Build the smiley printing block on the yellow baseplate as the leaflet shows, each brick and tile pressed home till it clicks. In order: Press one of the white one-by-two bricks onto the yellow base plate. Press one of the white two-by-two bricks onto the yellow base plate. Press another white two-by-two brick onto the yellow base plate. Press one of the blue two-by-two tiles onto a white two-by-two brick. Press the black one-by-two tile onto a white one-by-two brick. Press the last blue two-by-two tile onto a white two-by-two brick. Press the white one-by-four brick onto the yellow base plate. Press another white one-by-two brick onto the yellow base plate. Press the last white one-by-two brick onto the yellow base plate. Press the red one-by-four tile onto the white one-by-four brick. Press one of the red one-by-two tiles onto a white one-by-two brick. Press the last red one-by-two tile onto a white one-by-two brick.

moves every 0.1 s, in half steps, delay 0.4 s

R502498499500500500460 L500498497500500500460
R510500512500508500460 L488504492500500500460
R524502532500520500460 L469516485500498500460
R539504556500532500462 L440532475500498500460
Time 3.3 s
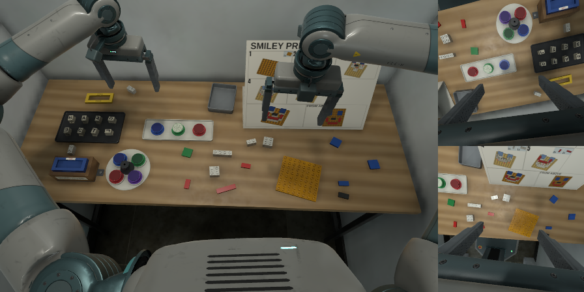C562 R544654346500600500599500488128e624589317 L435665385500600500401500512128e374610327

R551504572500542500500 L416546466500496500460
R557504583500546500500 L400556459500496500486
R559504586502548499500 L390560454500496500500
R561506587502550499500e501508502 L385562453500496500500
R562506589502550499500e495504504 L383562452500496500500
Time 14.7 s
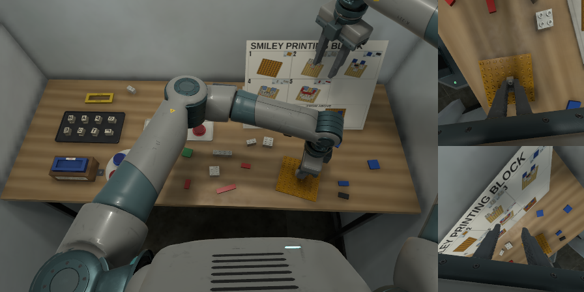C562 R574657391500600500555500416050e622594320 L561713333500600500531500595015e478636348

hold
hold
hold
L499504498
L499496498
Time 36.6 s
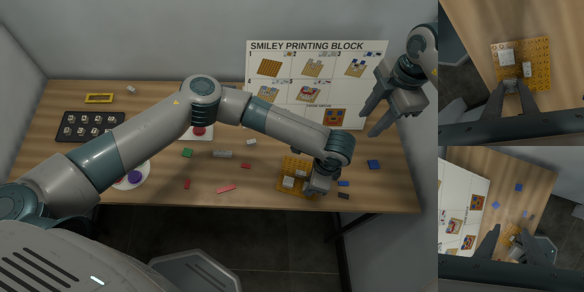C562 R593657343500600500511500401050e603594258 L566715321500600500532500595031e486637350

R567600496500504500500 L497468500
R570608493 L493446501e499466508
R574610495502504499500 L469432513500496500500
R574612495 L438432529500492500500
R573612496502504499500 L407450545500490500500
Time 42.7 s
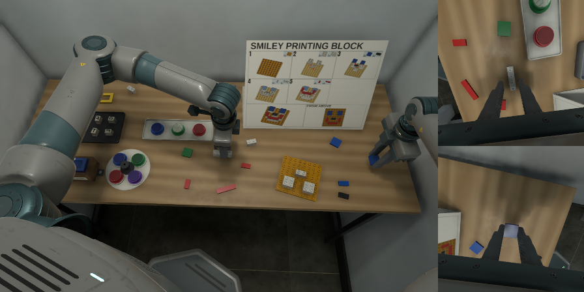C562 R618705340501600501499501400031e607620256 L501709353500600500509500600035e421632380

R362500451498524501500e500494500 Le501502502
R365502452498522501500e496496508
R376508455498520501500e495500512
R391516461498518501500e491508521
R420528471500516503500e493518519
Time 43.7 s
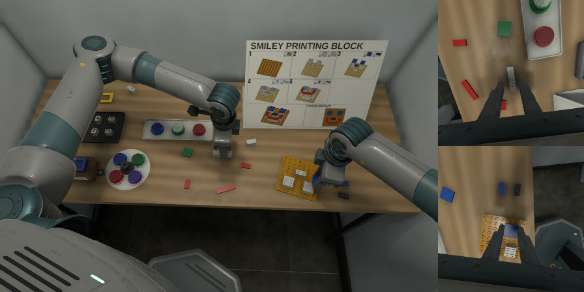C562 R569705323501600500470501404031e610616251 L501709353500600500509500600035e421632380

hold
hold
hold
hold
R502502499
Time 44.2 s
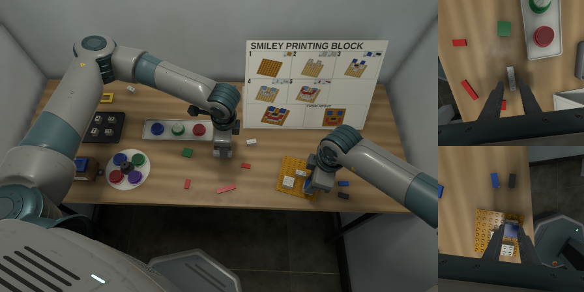C562 R566709321500600500468500405031e610619251 L501709353500600500509500600035e421632380

R502506499
R502508499
R500510500
R499510498
R499510498
R499514498
R499516498
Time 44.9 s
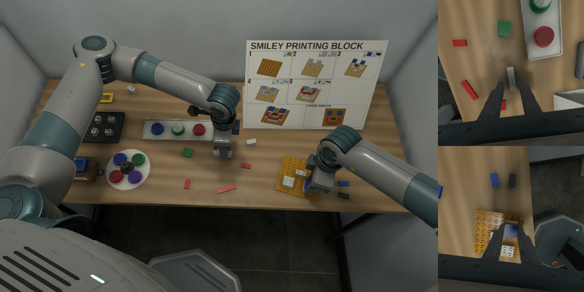C562 R566710321500600500468500405031e610619251 L501709353500600500509500600035e421632380

R499518498
hold
hold
R499504498
R499498498500500500510
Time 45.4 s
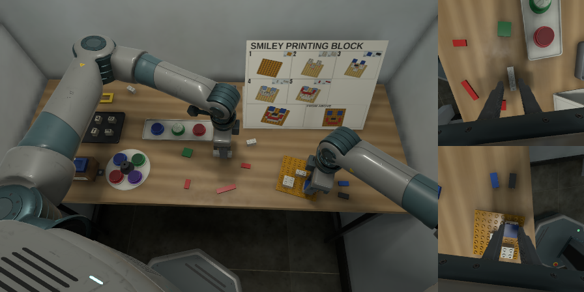C562 R566711322500600501468501405031e609620252 L500709353500600500509500600035e421632380

R499496498500500500507
R499490498
R502470496
R508454494
R538448489500498500500
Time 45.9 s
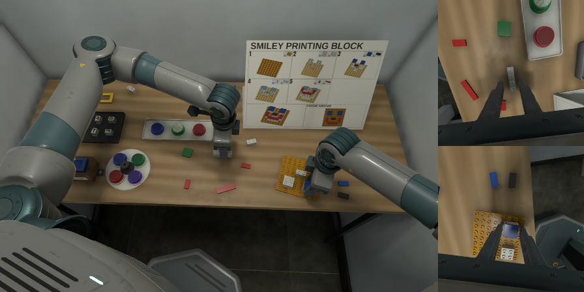C562 R566712322500600500468500405041e609621252 L501709353500600500509500600035e421632380

R570454483500496500487
R598468477e523482441
R610484475500496500500e522490439
R607502475500496500500e519500445
R591518478e513512460
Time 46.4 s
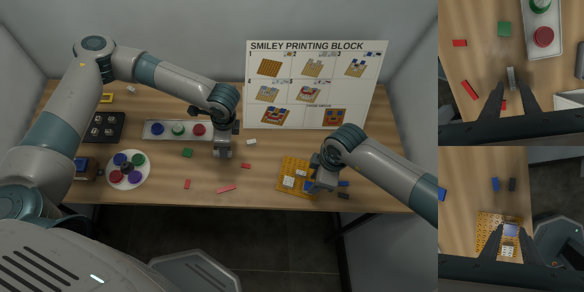C562 R569706321500600500468500405026e610618250 L501709353500600500509500600035e421632380

R568530484e509516474
R543534489
R522526495
R509514495
R502504499502498499500
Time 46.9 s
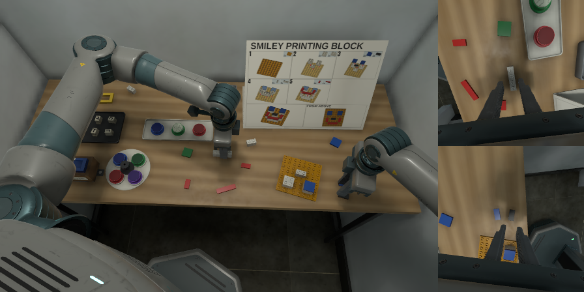C562 R589705317499600500471500404025e615616238 L501709353500600500509500600035e421632380

hold
hold
R499498498
R499500498
R500516497
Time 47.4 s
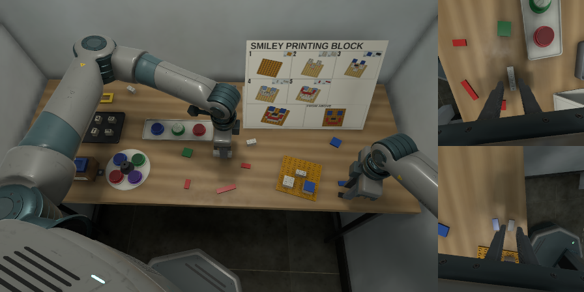C562 R593709316500600501471500404025e615618236 L501709353500600500509500600035e421632380

R500534497500502500500
R500546497
R499544498
R499532498
R497520500
hold
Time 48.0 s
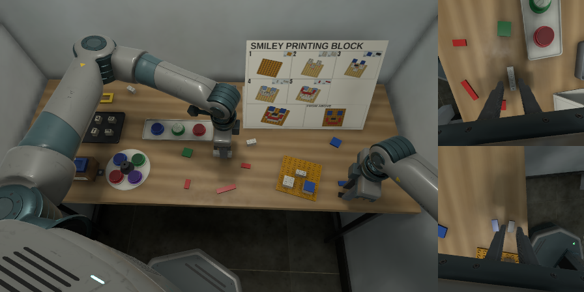C562 R593712316500600501471501404025e615620236 L501709353500600500509500600035e421632380

hold
hold
R499498498500500500475
hold
hold
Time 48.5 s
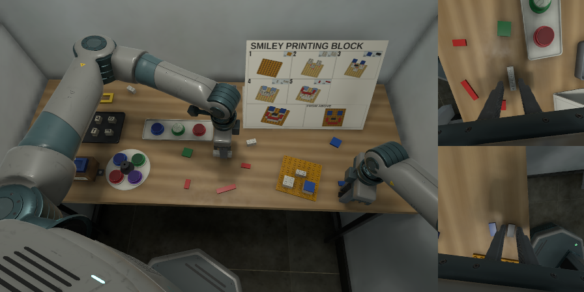C562 R593718316500600501471500404025e615623237 L501709353500600500509500600035e421632380

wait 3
R497474500
R494450502
R476422512
R454414523499502498500
R426426539
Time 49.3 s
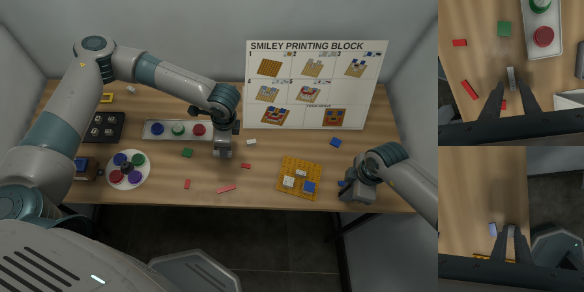C562 R593718316499600501471500404015e615623237 L501709353500600500509500600035e421632380

R403448553499502498500e470472583
R388474560500502500500
R384490564500504500500
R393504559
R406514550
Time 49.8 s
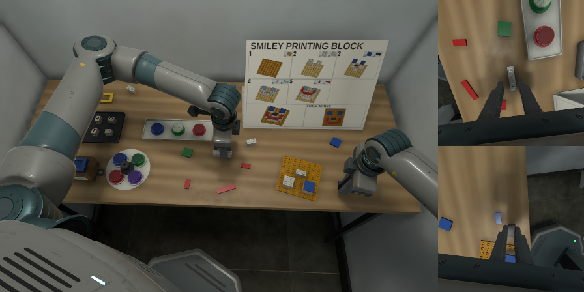C562 R588706319500600501470501405015e614618240 L501709353500600500509500600035e421632380

R430528535501502502500
R454534523
R476528512
R490516503
hold
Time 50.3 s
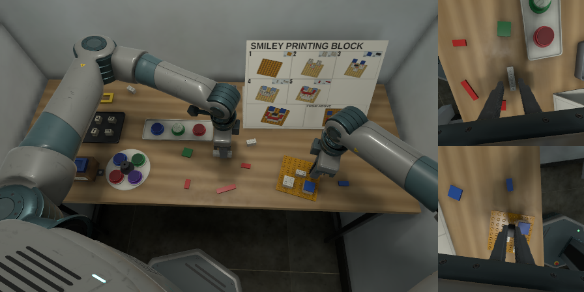C562 R567704331501600500468500405015e606616258 L501709353500600500509500600035e421632380

hold
hold
hold
hold
hold
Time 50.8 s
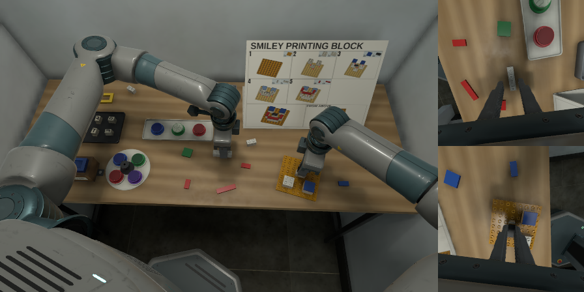C562 R562709334500600500468500405015e604620262 L501709353500600500509500600035e421632380

R502500499
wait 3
R499498498
hold
hold
R499502498
R497506497
R497510497
R499510498
R499510498
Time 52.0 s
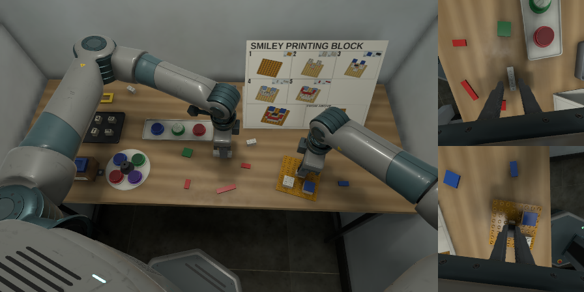C562 R562709334500600500468500405015e604620262 L501709353500600500509500600035e421632380

R499510498
R499510498
R499512498
hold
hold
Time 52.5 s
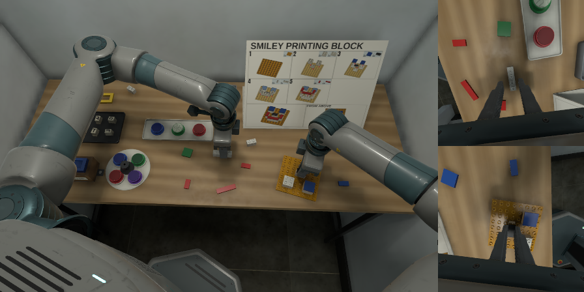C562 R562711334500600500468500405015e604621262 L501709353500600500509500600035e421632380

hold
R499502498
R499498498500500500510
R499496498500500500507
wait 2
R500492497
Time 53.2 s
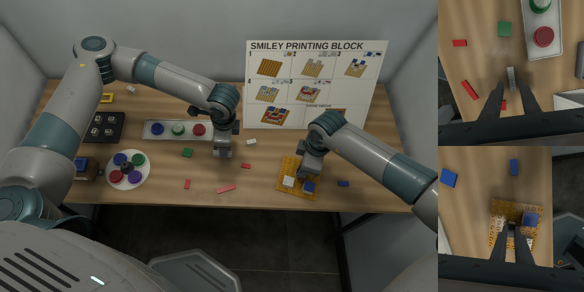C562 R562712334500600500468500405015e604622263 L501709353500600500509500600035e421632380

R504474502500502500500
R515454511500506500500e498472504
R541446533500510500500
R569452557500516500528
R591470577500520500500
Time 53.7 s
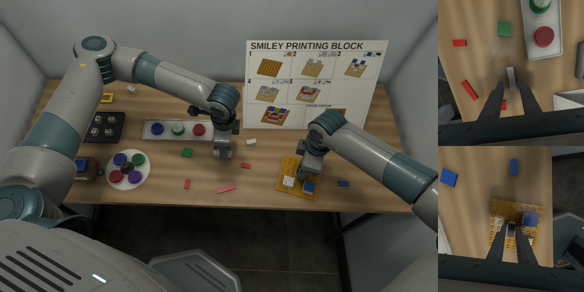C562 R562711334500600500468500405022e604622263 L501709353500600500509500600035e421632380

R605484587500522500500
R610494590500522500500
R609500592502522499500
R602506584502522499500
R589516574502520499500
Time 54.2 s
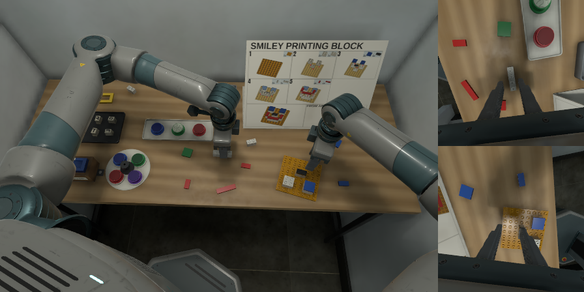C562 R570703341500600500461500408050e603617264 L501709353500600500509500600035e421632380

R568530555502516499500
R547536537503512497500
R524530519
R511518507
hold
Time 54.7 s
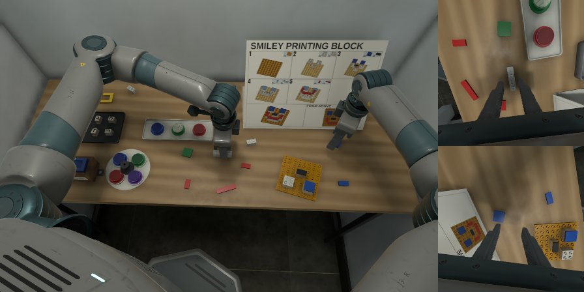C562 R591704359499600499448499415050e595621275 L501709353500600500509500600035e421632380

hold
hold
hold
R500518497
R500534494500502500500
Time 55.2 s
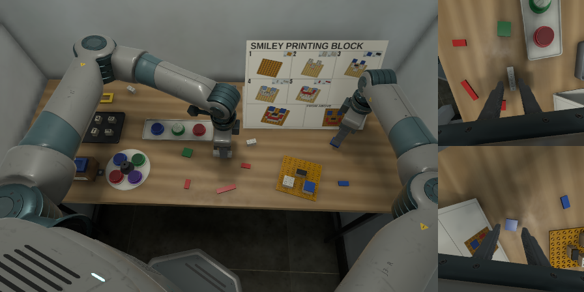C562 R597709364499600500443500418050e591625279 L501709353500600500509500600035e421632380

R500546494
R500544497
R499532498
R497520497
R497510497
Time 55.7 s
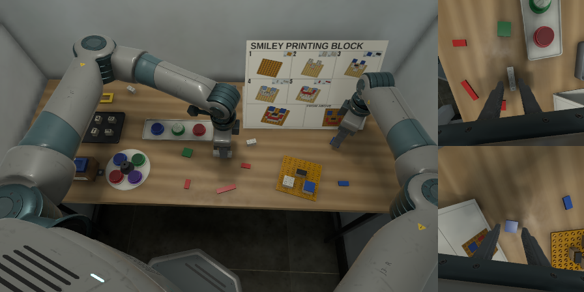C562 R597712364500600501443500418050e590626279 L501709353500600500509500600035e421632380

hold
hold
R499498498500500500460
R499498498500500500460
R499496498500500500460
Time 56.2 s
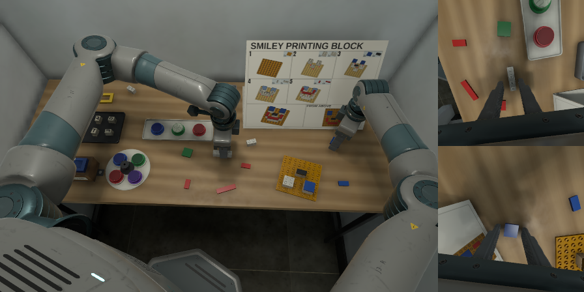C562 R597718363500600500443500418050e589630280 L501709353500600500509500600035e421632380

R499496498500500500490
R499496496500500500490
R499498496500500500490
hold
R499498498
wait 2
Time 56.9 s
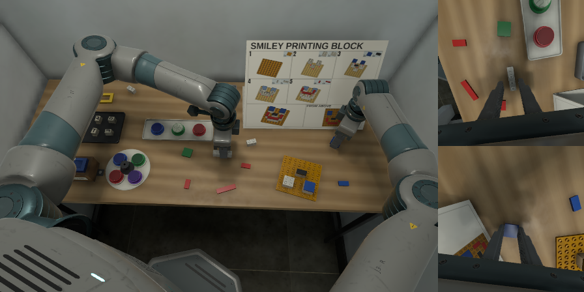C562 R597718364500600500443500418031e589630280 L501709353500600500509500600035e421632380

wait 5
R499496496
hold
hold
hold
R497498497
hold
hold
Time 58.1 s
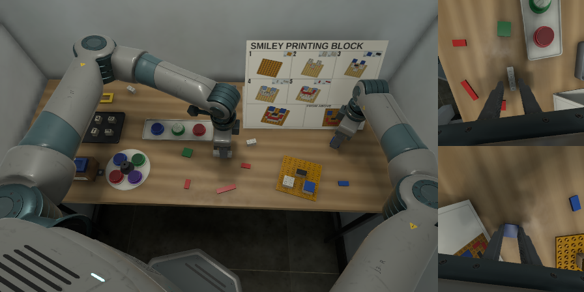C562 R597718363500600500443500418031e589630280 L501709353500600500509500600035e421632380

R497474497500498500500
R495448494500496500500
R479420481502492499500
R459412464500490500500
R434426443500486500500e542444454 Le504502499
R412450427498484501500
R398474416498484501500
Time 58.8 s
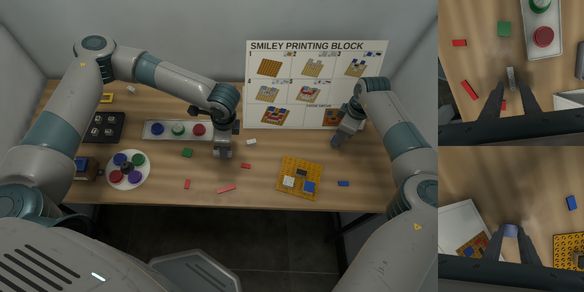C562 R597714363500600500444500417031e590629280 L501709353500600500509500600035e421632380

R390488413498484501500
R388496411498484501500
R388498411498484501500
R388500411498482501500
R391502411498484501500e510494484
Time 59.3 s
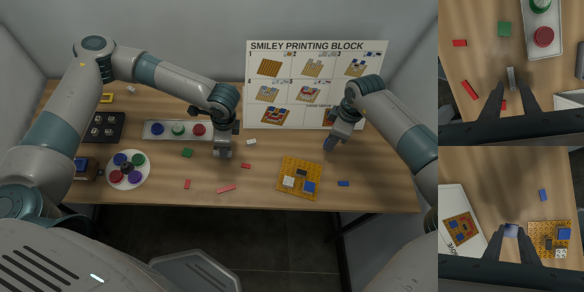C562 R583703352501600501452501412031e599618270 L501709353500600500509500600035e421632380

R400510419498484501500
R414518429498486501500
R436530449
R457536468498492501500
R477530482
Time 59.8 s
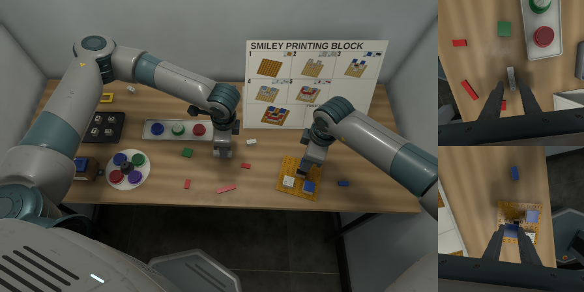C562 R561702335501600501462501408031e603616263 L501709353500600500509500600035e421632380

hold
hold
hold
hold
R499504498
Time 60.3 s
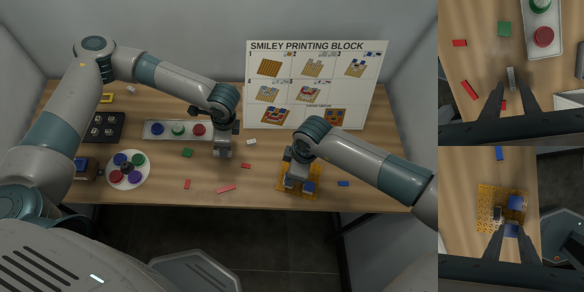C562 R551708327500600500468500405031e603618263 L501709353500600500509500600035e421632380

R499508498
R499512498
R499510498
R499510498
R499510498
R499514498
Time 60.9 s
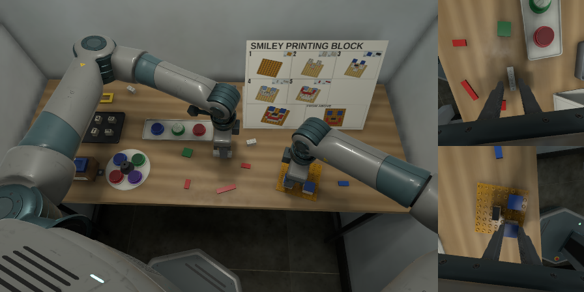C562 R551709327500600500468500405031e603619263 L501709353500600500509500600035e421632380

R499518498
hold
R499520498
hold
hold
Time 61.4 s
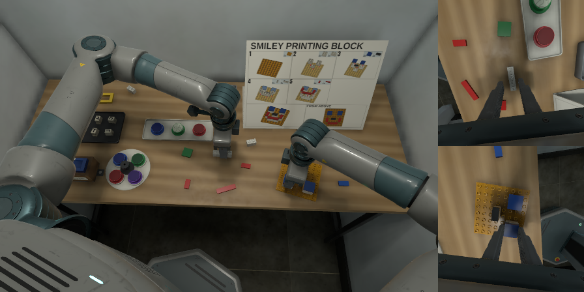C562 R551711327501600500468501405031e603620264 L500709353500600500509500600035e421632380

R500516497
R500516497
hold
hold
hold
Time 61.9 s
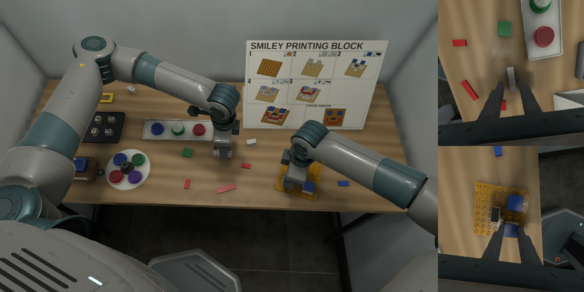C562 R551712327500600501468501405031e603621264 L501709353500600500509500600035e421632380

L494500502
L490504506
L490516506
L493528504
L496534501
L498534501
L500524500
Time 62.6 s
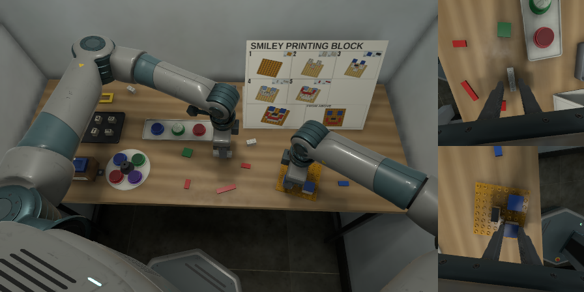C562 R551712327500600501468501405031e603621264 L500709353500600500509500600035e420632380

L500516500
hold
hold
hold
L502500499500500500466
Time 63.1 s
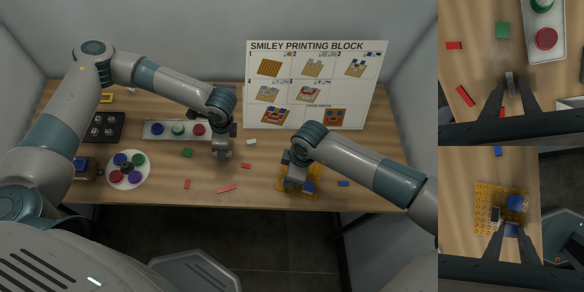C562 R551712327500600501468501405031e603621264 L499715354500600500509500600035e419635380

hold
hold
hold
hold
hold
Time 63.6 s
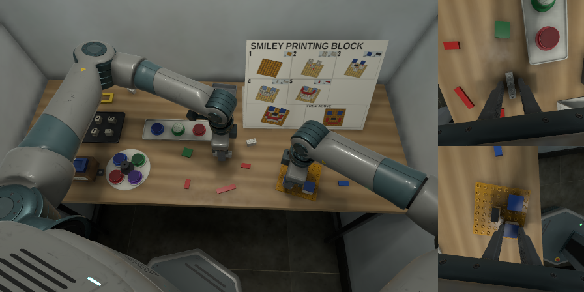C562 R551712327500600501468501405031e603621264 L499716354500600500509500600020e419636380

hold
hold
L500500500
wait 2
R500506497
R500498497500500500510 L500496500
R500496497500500500507 L502474499500502500500
R499490498 L507446496500504500500
R498468494500496500500 L531418490500508500500
R500446487500492500500 L561410482500510500500
R506426466500480500500e515450474 L598428477500512500500
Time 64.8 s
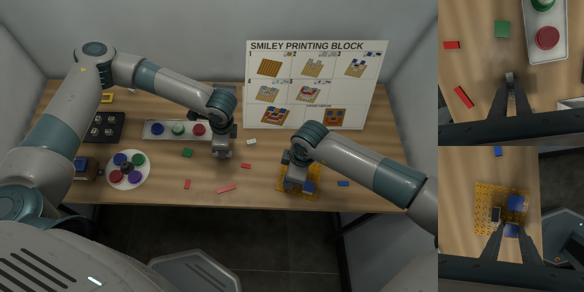C562 R551712327500600500468500405041e603622264 L499716354500600500509500600015e419636380

R511416441500468500496 L624454474500512500500
R516414416500458500500 L642476469500514500500
R517418399500454500500 L646490468502514499500
R518422391500454500500 L648494467502514499500e643496453
R516426389498454501500 L648498467502514499500
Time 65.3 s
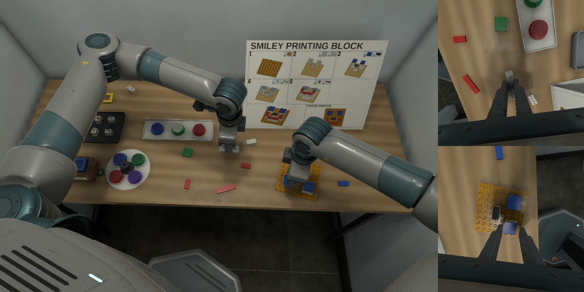C562 R551706325500600500471500404038e604618262 L507703353500600500514500599015e427629380

R516432395498456501500 L648498467500514497500
R515440403497460500500 L644500470500514497500
R512450422499466498500 L634508473502512496500
R508460438499474498500 L618518476503510497500
R502474462 L587530482503508497500
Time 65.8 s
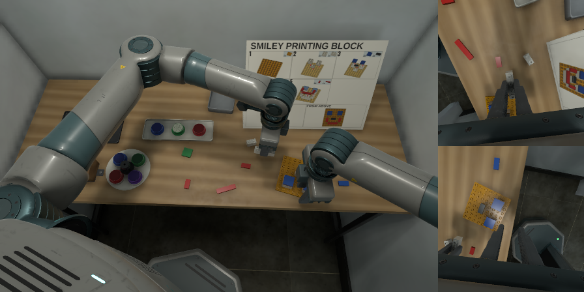C562 R555690307500600501501501400034e612607246 L535700347499600499523501597015e455628372

R499486480498492501500 L555538488502506499500
L526532497500504497500
hold
R497498500
hold
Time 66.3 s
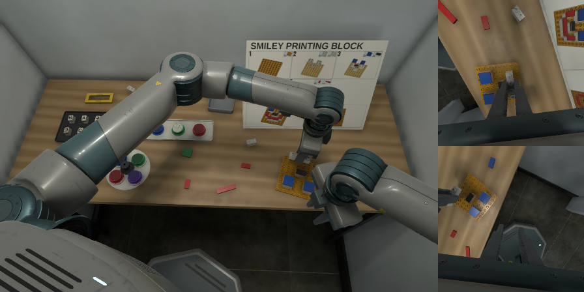C562 R557681292500600501523501403034e615603231 L561703342499600500531501595015e478629359

hold
hold
hold
L496498498
R496500501 L494496500
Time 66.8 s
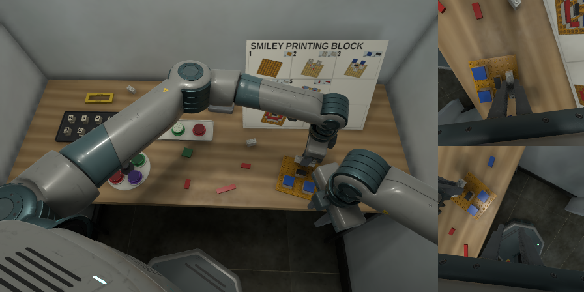C562 R557680291499600501524501403034e616603230 L565707341500600500532500595015e481632356

hold
hold
hold
hold
R497498500 L496512498e505502496
L495526497
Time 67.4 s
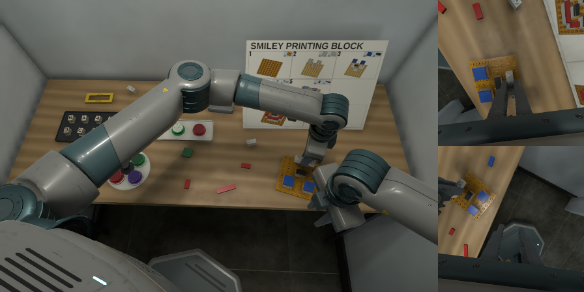C562 R557680291499600501524501403034e616603230 L564707341500600500532500595015e480632356

L495534497
L496532498
L497522500
L497516500
L497512500
L497512500
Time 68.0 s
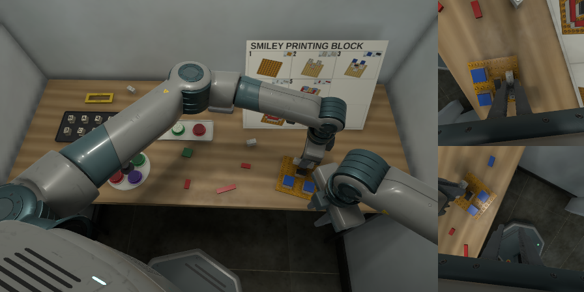C562 R557680292499600501524501403034e616603230 L564711341500600500532500595015e480633356

L497516500
L497522500
L497524500
R498498501
hold
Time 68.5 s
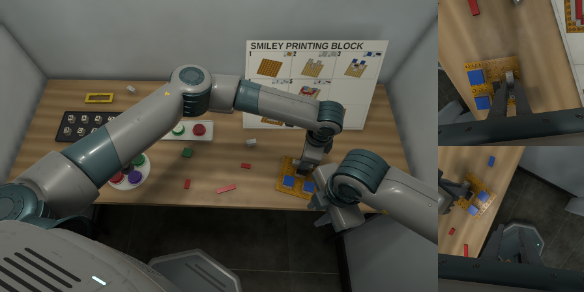C562 R557680292499600501524501403034e616603230 L564714341500600500532500595015e480635356

hold
L497508500
L497500500500500500510
L497498500500500500507
L497488500
L494458500
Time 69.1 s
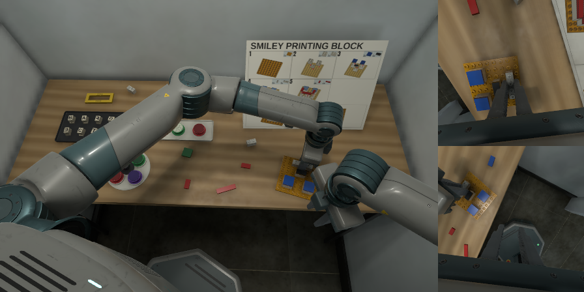C562 R557680291499600501524501403034e616603231 L564714341500600500532500595015e481636355

L487436503501500502500
L456426522503502503500
R495500504 L420436541502504506500e445458549
R488506523e492498531 L387458561502506509500e412466566
R475514548 L369476571502508509513
